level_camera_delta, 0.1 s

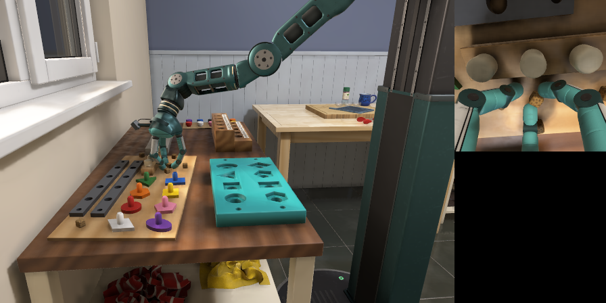R -182 330 898, 0 100 0, 57 0 82, 22, tips 0 -19 152, 17 10 152, -17 10 153. Base. Camera 1154, 0 31 95, 100 -1 0

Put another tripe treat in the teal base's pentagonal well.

R500500500500500500498t500501500i499500500m501499500 B500500500
